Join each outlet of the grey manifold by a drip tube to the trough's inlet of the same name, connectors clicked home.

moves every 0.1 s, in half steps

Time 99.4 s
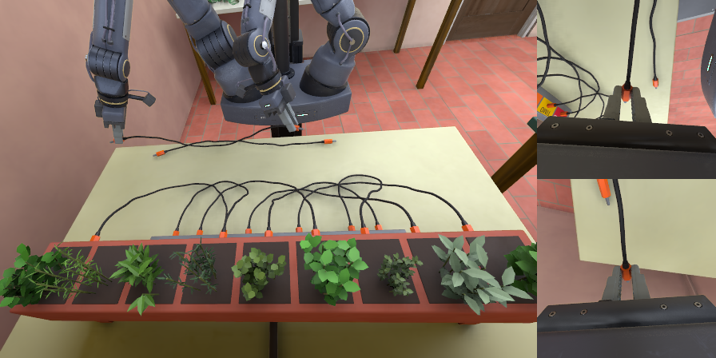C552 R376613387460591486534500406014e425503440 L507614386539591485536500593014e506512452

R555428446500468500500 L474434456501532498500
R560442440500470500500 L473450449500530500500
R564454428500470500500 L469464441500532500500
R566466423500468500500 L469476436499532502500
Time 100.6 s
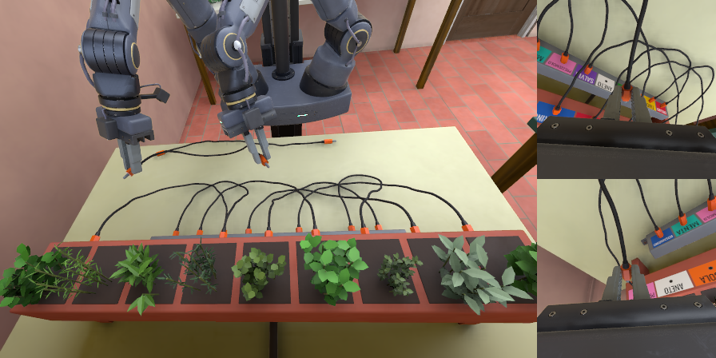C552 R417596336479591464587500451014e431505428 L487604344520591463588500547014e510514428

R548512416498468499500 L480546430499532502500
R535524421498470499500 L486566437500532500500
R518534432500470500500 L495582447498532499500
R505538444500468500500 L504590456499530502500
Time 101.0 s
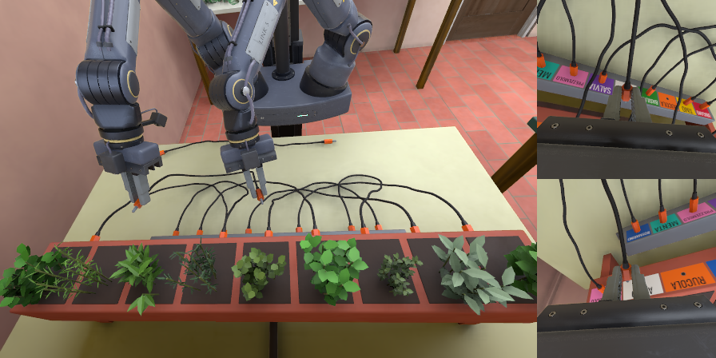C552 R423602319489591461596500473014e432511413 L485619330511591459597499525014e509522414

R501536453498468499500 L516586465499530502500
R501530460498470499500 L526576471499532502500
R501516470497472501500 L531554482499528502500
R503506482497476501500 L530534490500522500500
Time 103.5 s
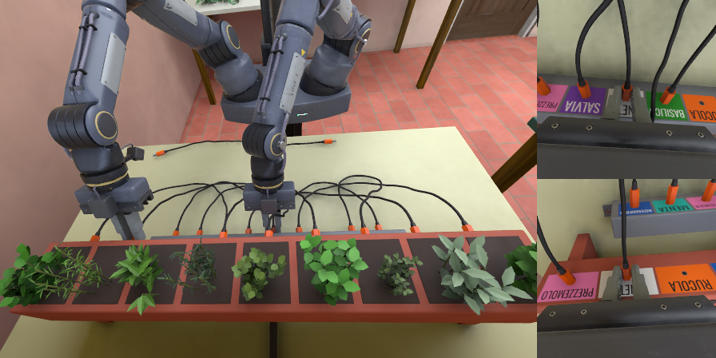C552 R423608301500591458600500500014e425526397 L491636315500591458600500499014e517534394

hold
hold
R502494490496500500500 L502496488496500500500
R499498508502500501500 L501498509502500501500
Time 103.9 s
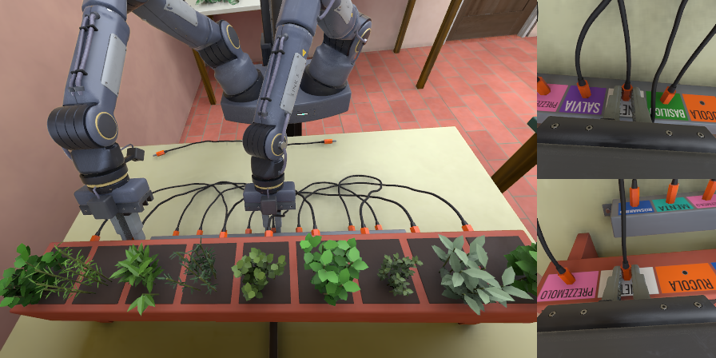C552 R423608301500591458600500500014e425526398 L491636315499591458600500498014e518534394

R499498513504500501500 L501498513
L502498511503500499500
hold
hold
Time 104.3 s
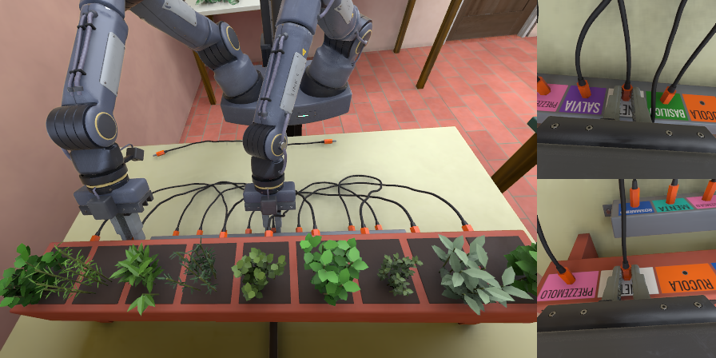C552 R423608301500591459600500500014e425524398 L491636315499591459600500498014e518532395

R503498503502500501510 L502498505503498499510
R504498501 L503498503
L503498503502500501500
hold
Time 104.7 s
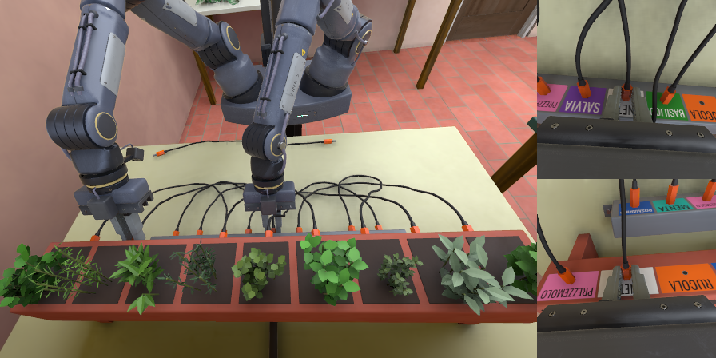C552 R423608301500591459600500500014e425525398 L491636315500591459600500499015e518532395

hold
R502498501
hold
hold
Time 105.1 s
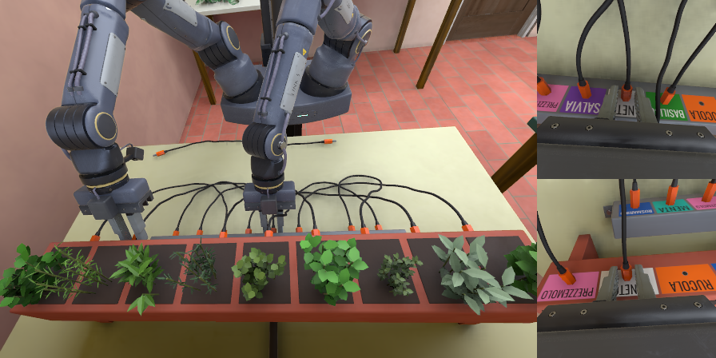C552 R423608301500592460600500500024e425525398 L491636316499592460600500498024e518532395

hold
R501488513500502500500 L502478516500496500500
R500480522500506500500 L501454530500492500500
R499470530498514499500 L502432539500482500500
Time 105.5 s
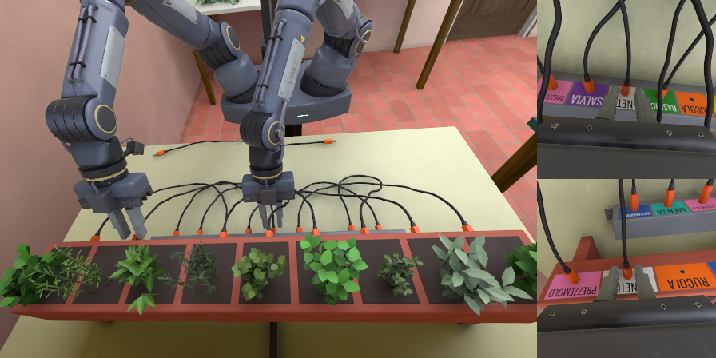C552 R423606304498591460600500496024e426523400 L491629320501592460600500503024e518529398

R500468534498522499500 L506422545500472500500
R495470545500524500500 L511422554498466499500
R490478558500524500500 L520430564498466499500
R482488574500526500500 L529444574500466500500
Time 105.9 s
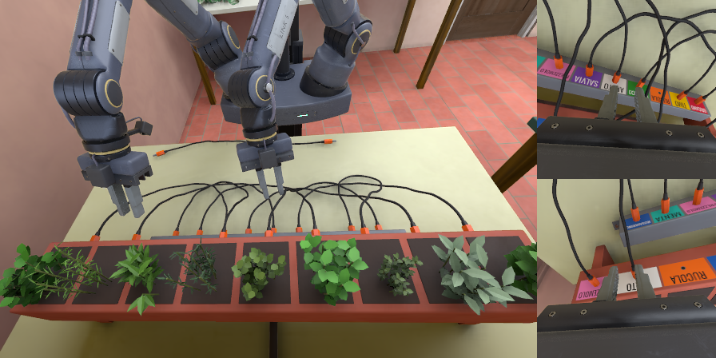C552 R421601315491591460598500478024e428515408 L494613332511591460596500528024e516518413

R478498586500526500500 L538462579500466500500
R474510591500524500500 L543484577500466500500
R472520590500524500500 L545500573500466500500
R472524590502524501500 L545512571501466498500
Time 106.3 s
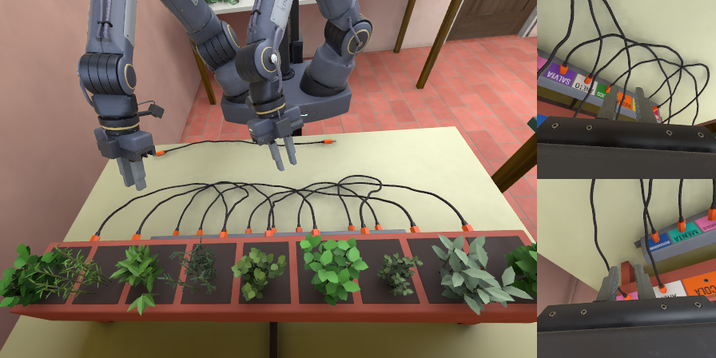C552 R415604335484591462592499460024e429508421 L503611349521591464586501552024e515511427

R472526588501524503500 L546516569501466498500
R470528589499526502500 L546518569500466500500
R471528592500526500500 L548518570500468500500
R472526590500524500500 L546518569500468500500
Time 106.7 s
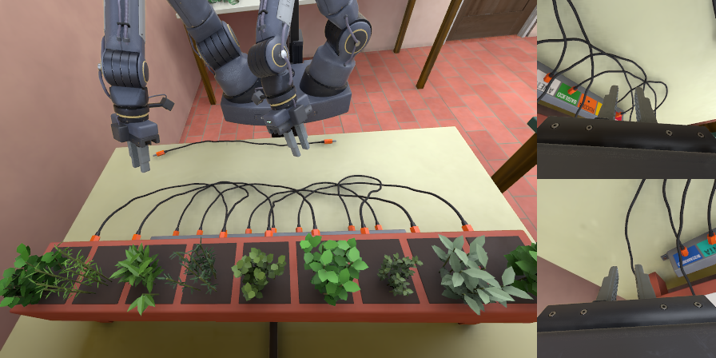C552 R408610354477591466582500443024e429504431 L513615364529591471570500571024e513510436

R471526587500524500500 L546518569500466500500
R470528589502526501500 L546518569501466498500
R469528591502526501500 L547518572501466498500
R472528590500526500500 L546518569500466500500
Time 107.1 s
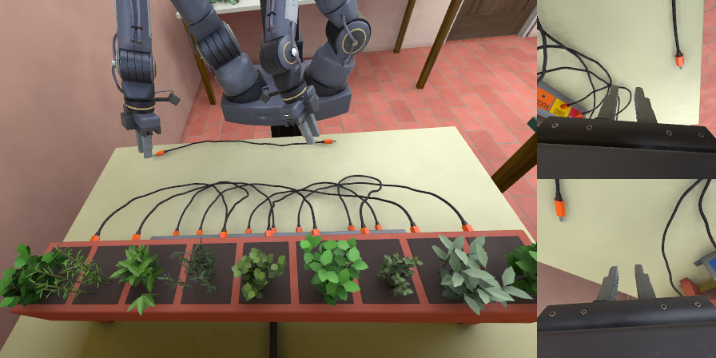C552 R401617373471591471570500429024e429503438 L523619379536591479549500587024e512509443

R472530588499526502500 L546522569500466500500
R471534587499526502500 L546526569501466498500
R473538582500524500500e499502491 L544530564500468500500
R478540569500522500500e504504467 L537534555500470500500
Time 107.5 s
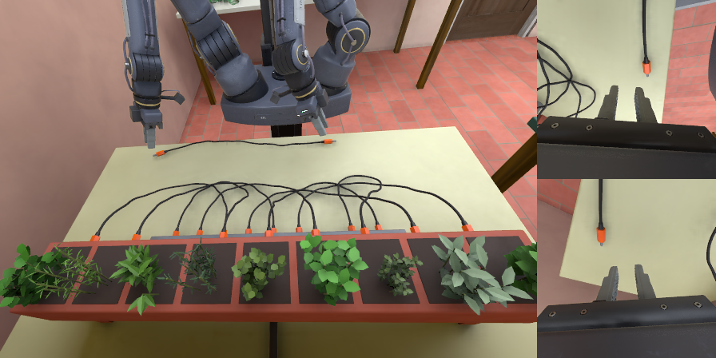C552 R394625391465591476556499417024e429502440 L532625393540591489526500597024e510510447

R483542556501522503500e503510454 L532538545500472500500
R487542544502522501500e490516453 L525538535500472500500
R490540531500522500500e479520455 L518538526500470500500
R495530518499520502500e480518462 L511530517500474500500
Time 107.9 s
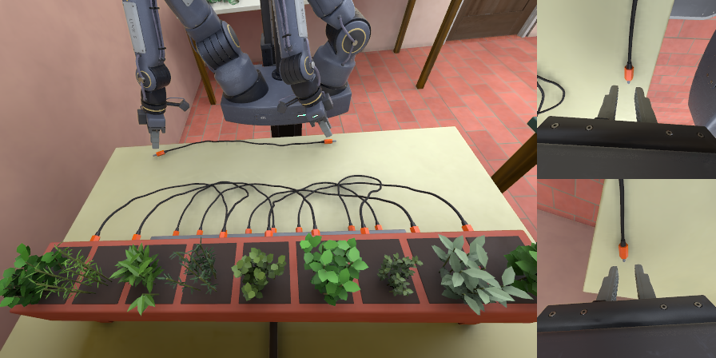C552 R391633399462591482543500410024e427505430 L536633399542591496507501600024e504514443

R499516508e488510480 L505516508
Re496502494
R501496503498500499500 L501500503502500501500
hold
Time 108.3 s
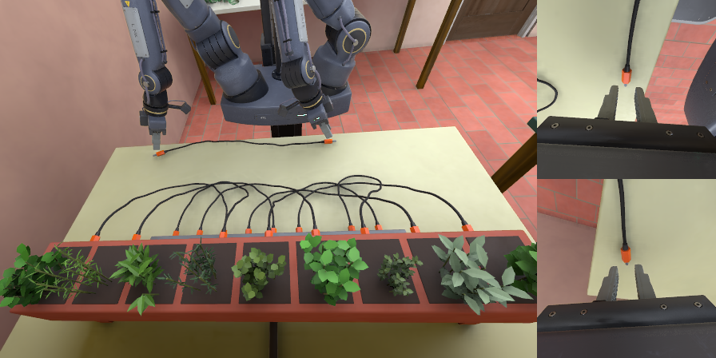C552 R391635400461591484539500408024e425507428 L537635400542591500501500600024e503516441

L502498501500500500500
R502504501 L502504501
R504516501500502500500 L502516501
R504524501 L502526501500498500500
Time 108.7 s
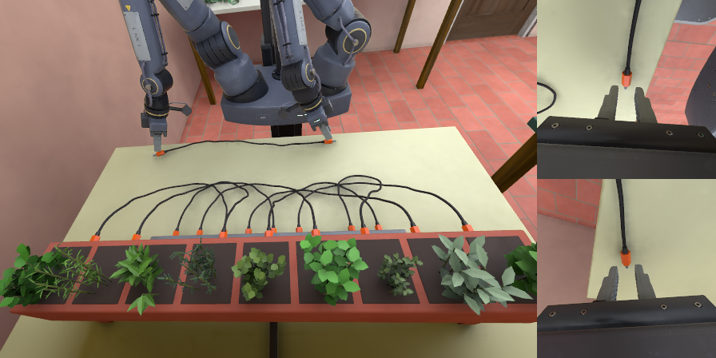C552 R391638400461591484538500408024e423508426 L537638400543591500501500600024e501517439

R502526501 L502528501
R501526503e466522483 L502526501
R501524503e466522487 L502524501
R501518503e476518491 L501520503
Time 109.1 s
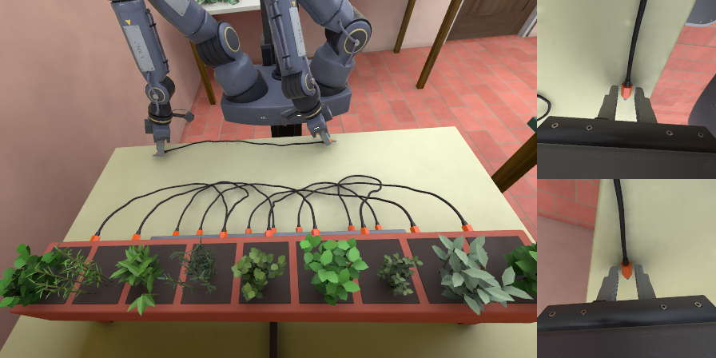C552 R391644400461591484538500408024e417512422 L537643400543590500500500600024e498521434

Re489508496
hold
R504498501
R504500501500500500476 L502500501500498500476
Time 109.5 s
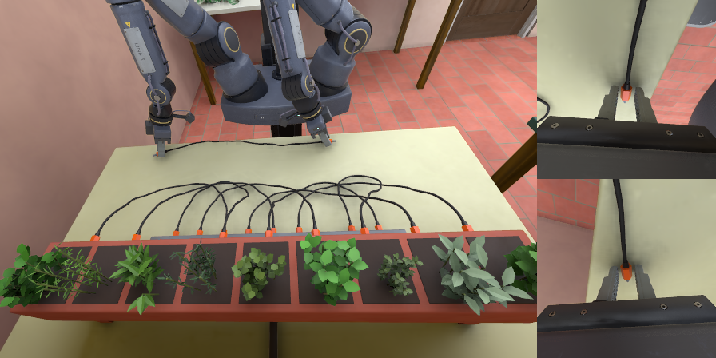C552 R391644400461591484538500407024e415513421 L536644400542591500500500600024e497522434

hold
hold
hold
hold
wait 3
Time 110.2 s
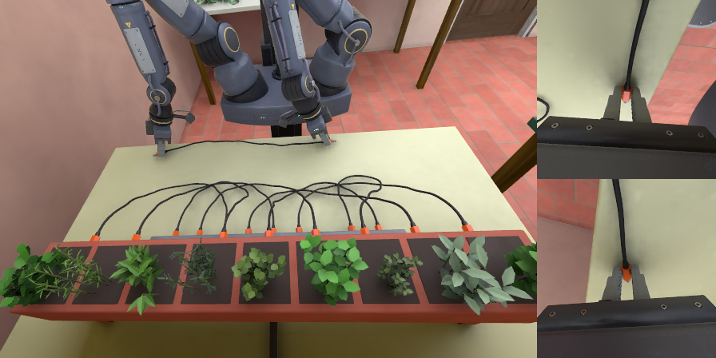C552 R391644400461591484538500407014e415514421 L536644400543590501499500600014e497522433

R505476498500496500500e512484524 L498478499500506500500
R513454494500492500500e526468549 L495456496500514500500
R520436493499486502500e539456571 L493438495499522502500
R521426489499482502500e538458590 L490428492500526500500
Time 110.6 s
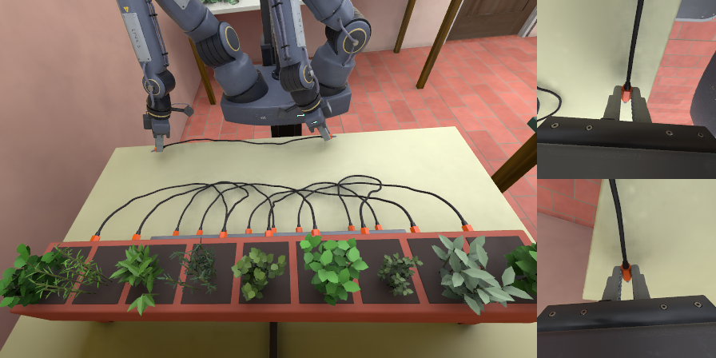C552 R393636399462590481544500410014e420507431 L535636399542591496509500600014e502516441

R524420483500480500500 L490420487498526499500
R527420480500480500500 L489420485498526499500
R533420474501478498500 L486422480500528500500
R542418465503478499500 L486420469501530498500
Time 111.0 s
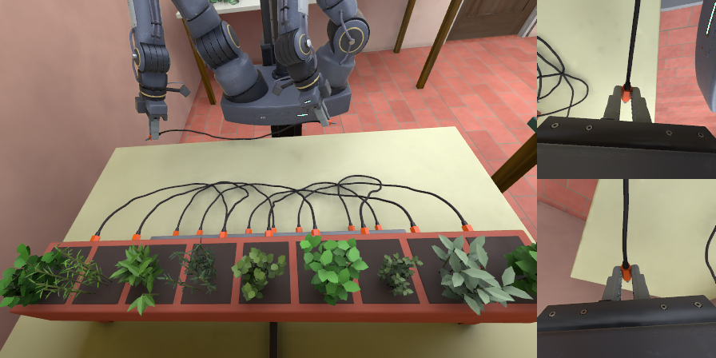C552 R398621395464590476555500416014e424503455 L533621396540591489527500596014e515507454

R549422450502476501500 L485426456501530498500
R554436439500476500500 L487440446498530499500
R558448428500476500500 L488454436498532499500
R560460422500476500500 L488470431500532500500
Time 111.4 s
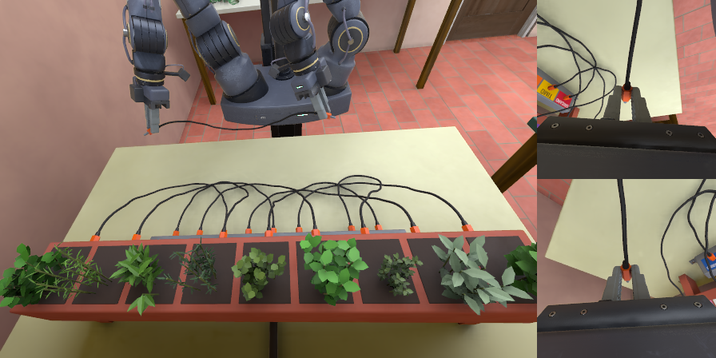C552 R409605383469591471569500428014e423503460 L529606386537591479548500588014e525502455

R560472416500476500500 L488484427500532500500
R561480414500478500500 L490490425500532500500
R562482412500478500500 L491492424500532500500
R558484415498476499500 L490494425497530501500
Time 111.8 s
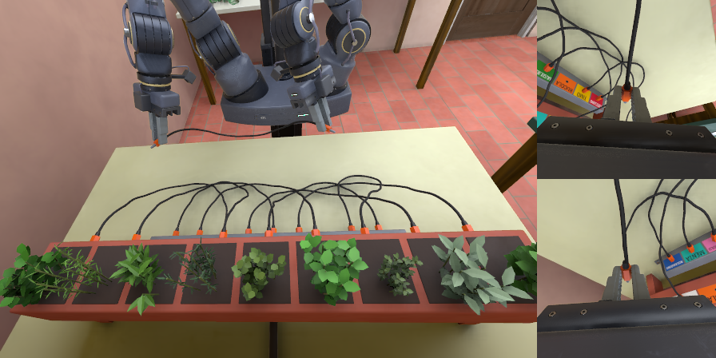C552 R424599362475591466582501442014e426502446 L527602367531591471570499571014e526502445

R560484416498476499500 L489496427497530501500
R560484416500478500500 L489496427500532500500
R559486414500476500500 L490500425500532500500
R555492412498476499500 L491510424499532502500
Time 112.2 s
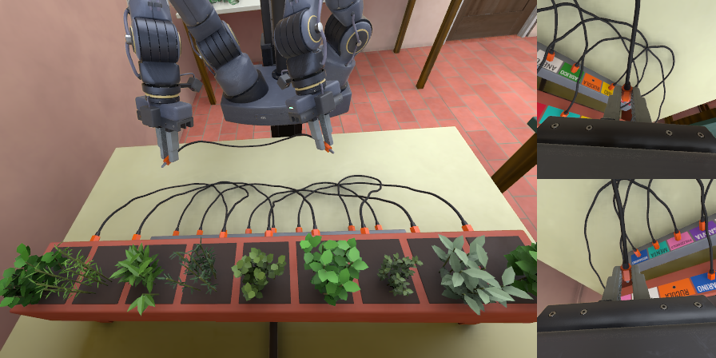C552 R437596343482591463591501458014e431504431 L524602350523591464585499553014e528504433

R549502412498476499500 L491528424497532501500
R540514413500478500500 L494548427498530499500
R530526417500478500500 L496568432500532500500
R513536432498476499500 L498584445499532502500
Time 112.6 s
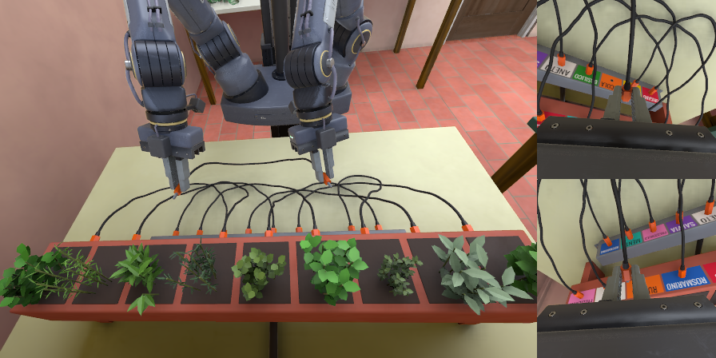C552 R446599323489591460597501474014e435509414 L522612334514591460595499531014e529510417

R504538446498476499500 L499590459499532502500
R498534454498476499500 L498586467499532502500
R500528461498478499500 L500574472500530500500
R501518470500480500500 L501554481500526500500
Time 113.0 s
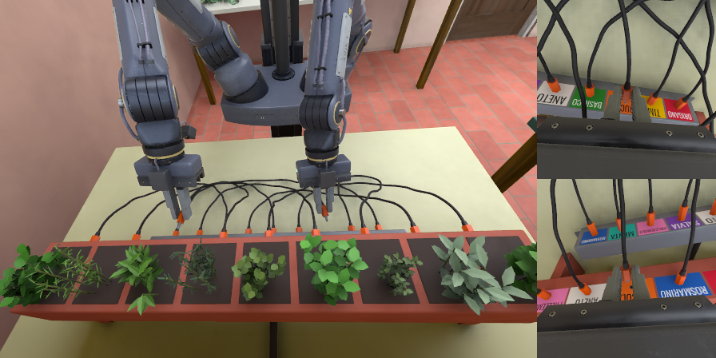C552 R446607312497591458600500492014e433517404 L522631325504591458600500508014e532519401

R501508481500486500500 L501534492499520502500
R500502494 L503514499
R500498500
L499498502
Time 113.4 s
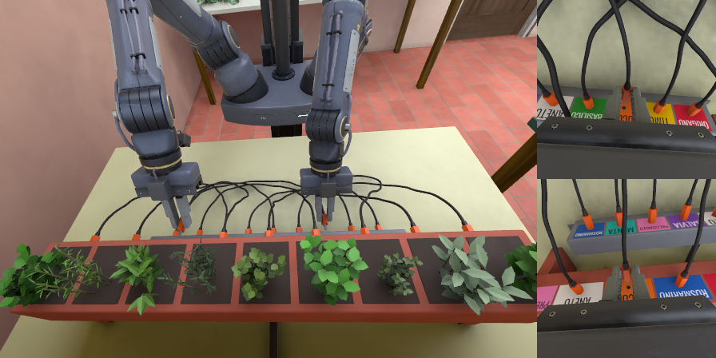C552 R446609309500591458600500498014e431519402 L522636324499590457600500499014e535522397

hold
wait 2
R500498504
hold
hold
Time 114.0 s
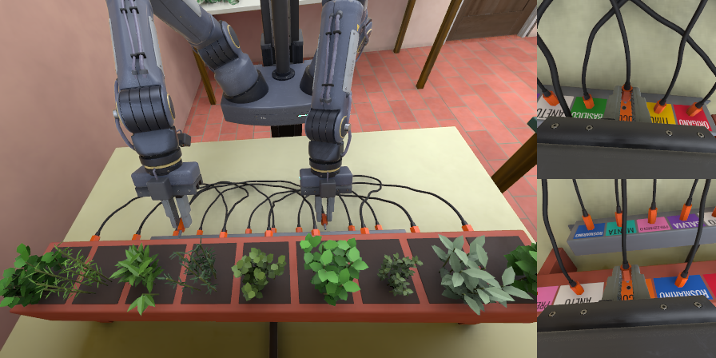C552 R446609309499591458600500498014e431519402 L522636324499590457600500499014e535522397

hold
R499498491 L501500492
R499498480 L502500479
R502500477 L500500477
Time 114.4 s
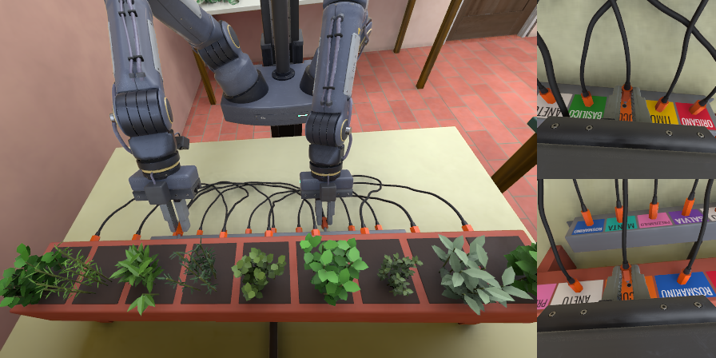C552 R445609306499591459600500498014e431520401 L522636320499591458600500499014e535523395

R502498479 L502498479
R502496484 L500496483
R501498485 L501498485
L500498489
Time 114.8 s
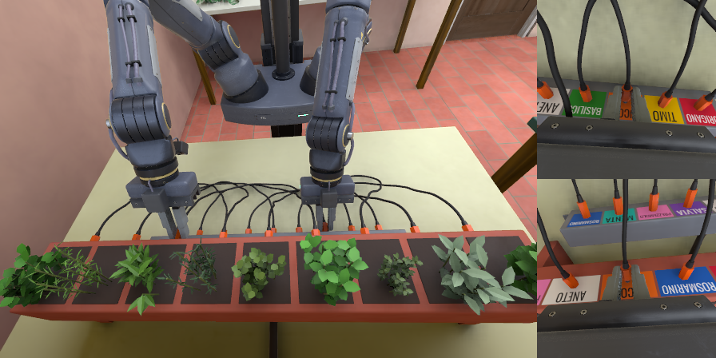C552 R446608303499591459600500498014e432523398 L522636318499591458600500499014e537525393

L501498492498500499500
R500500496497500501500
hold
R500498494 L501498492
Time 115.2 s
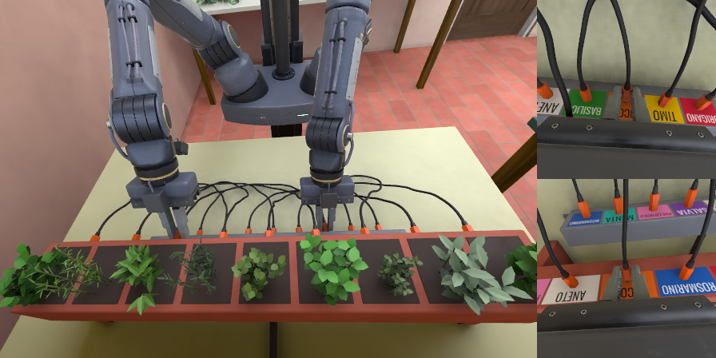C552 R446608303499591459600500498014e432523397 L522636317500591458600500499014e537525393

R500498483496500500500 L501496481494500500500
R501496470491500501500 L501496468491500501500
R500494466489500500500 L502494462489500500500
R501494458487500499500 L501492453487500501500
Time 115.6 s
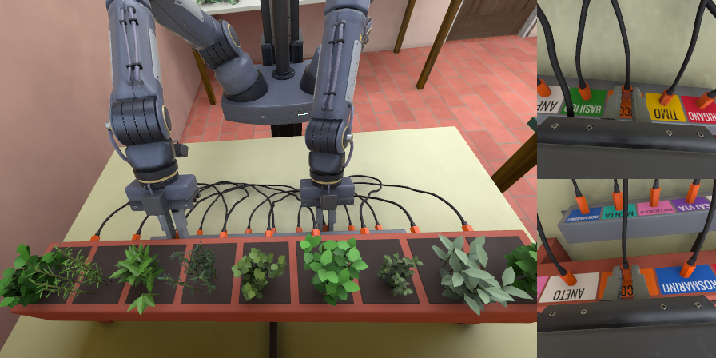C552 R446609301499591458600500498014e433524396 L522636316500590457600499499014e536526392

R501494460 L501492453
hold
hold
R500496489496500499500 L501496487496500500500
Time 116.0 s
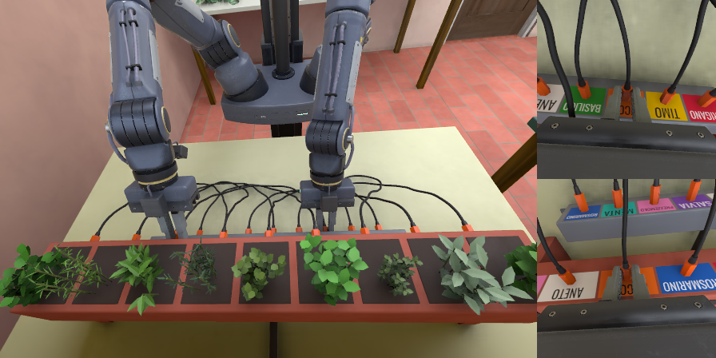C552 R446609301499591458600500498014e433525395 L522636315500590457600500499014e537527391

R499498508503500499500 L501498509502500501500
R499500513 L501498513502500501500
R500500511502502501500
hold
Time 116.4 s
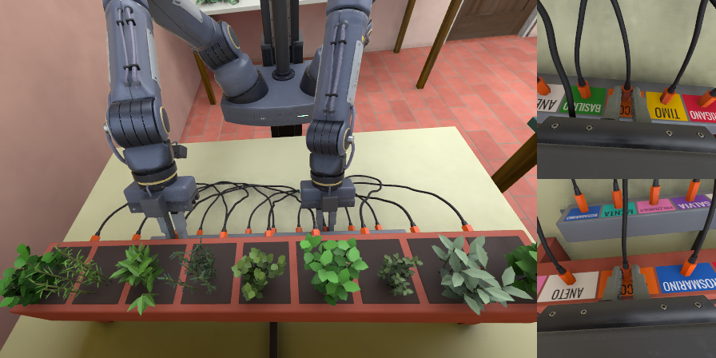C552 R446608301499591459600500498014e432523396 L522636315499591458600500499014e537525392

R501500509502500501500
R501500509502500501510 L501500509503500499510
R502500507 L502498505
R501500503 L503498503
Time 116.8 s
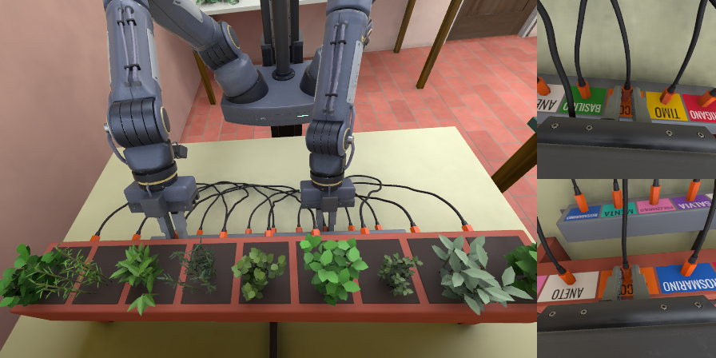C552 R446608301499591458600500498014e432523397 L522636315500591458600500498014e537525392

hold
hold
hold
L500500500
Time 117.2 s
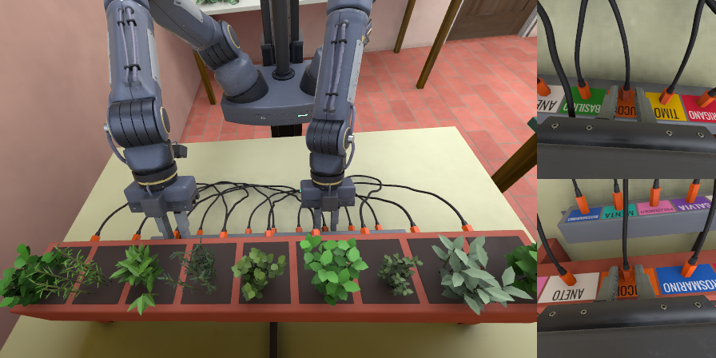C552 R446609301499591459600500498024e432524396 L522636315500591459600499499024e537526392

hold
hold
hold
R502488511 L501476515
R500478522 L501452530
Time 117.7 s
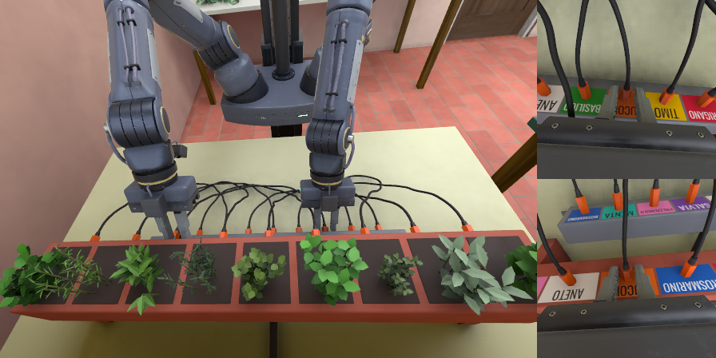C552 R446608302499591460600500498024e432523397 L522634316500591459600500499024e537524393

R500468528 L502430539
R501464530 L501420541
R503460531 L502414546
R502458535500500500540 L501412548500500500540
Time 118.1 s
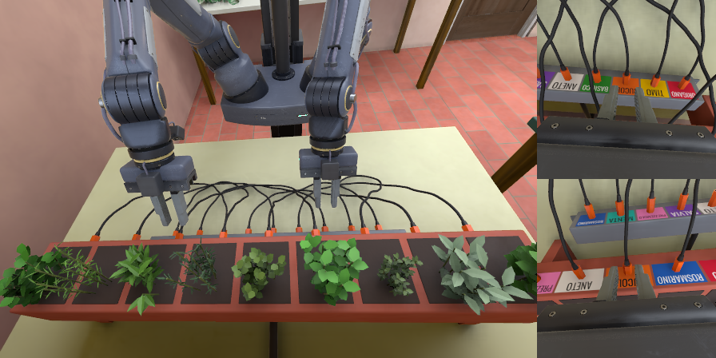C552 R446601308499591459600500498024e431518404 L522617325500591459600500498024e541513406

R501454543500500500540 L501414554500500500540
R500452549500500500540 L505422560500500500540
R488452558500500500540 L516436564500500500540
R474458561500500500540 L528454560500500500540
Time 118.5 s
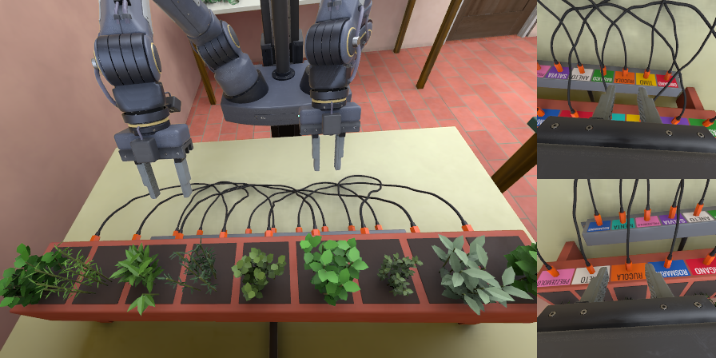C552 R445591318499591459600500498061e429511415 L523601338500591458600500498040e549503422

R466468549500500500540 L535468548500500500540
R470482533502500501540 L533482532502500501540
R481492516502500501538 L522492515502500501540
L509498505500498500527
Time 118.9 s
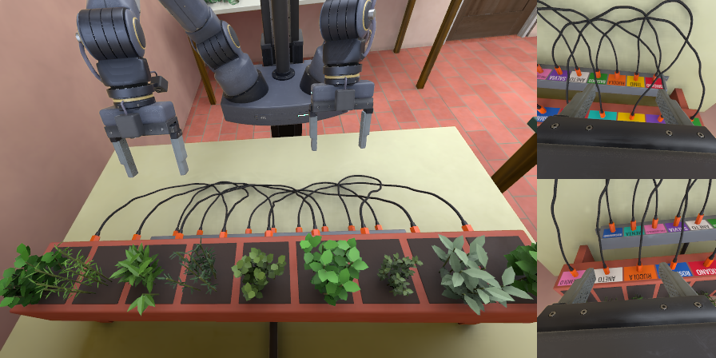C552 R439586326499591459600500498101e426508423 L530596345499591459600500498097e557501430

hold
hold
hold
hold
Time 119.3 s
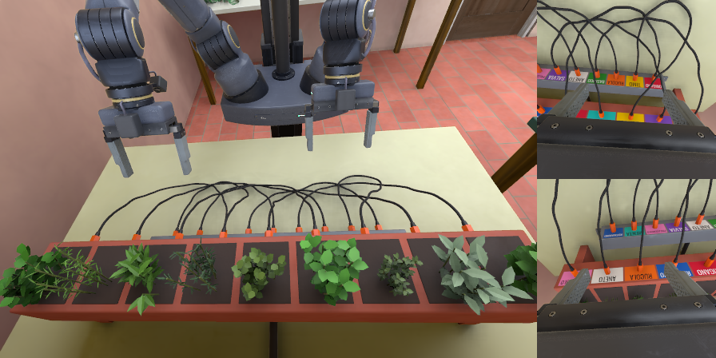C552 R438586326499591459600500498110e426508423 L530596345499591459600500499110e556501430

hold
hold
hold
hold
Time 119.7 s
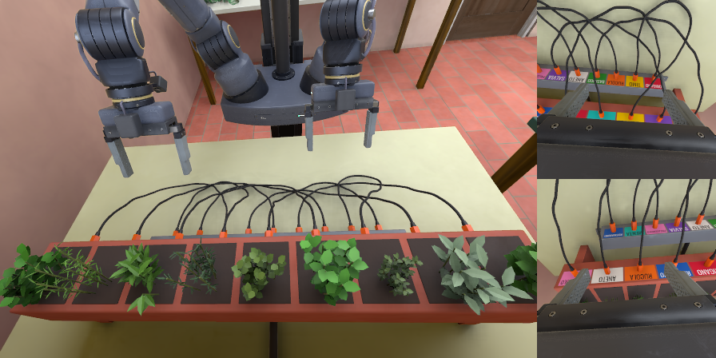C552 R438586326499591459600500498110e426508423 L530596345499591459600500499110e556501430

hold
hold
hold
hold
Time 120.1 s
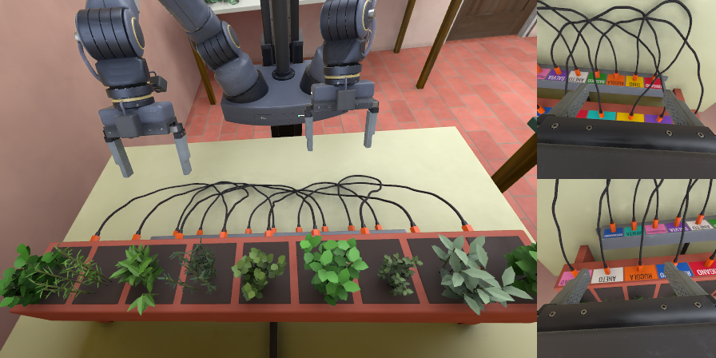C552 R438586326499591459600500498110e426508423 L530596345499591459600500499110e556501430

done
